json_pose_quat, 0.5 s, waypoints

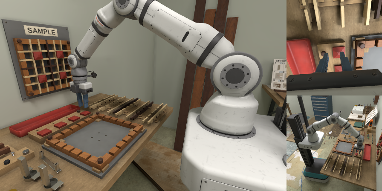R 698 -101 68, -1 0 -100, -99 14 1, 30. Base. Camera 163 481 361, 31 -90 -31, -94 -33 1
{"arm": {"position": [0.698, -0.101, 0.068], "rotation": [0.003, 0.655, -0.755, -0.003], "gripper": 0.030}, "base": [0.000, 0.000, 0.000]}

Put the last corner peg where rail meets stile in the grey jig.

{"arm": {"position": [0.734, -0.100, 0.067], "rotation": [0.000, 0.655, -0.755, -0.001]}}
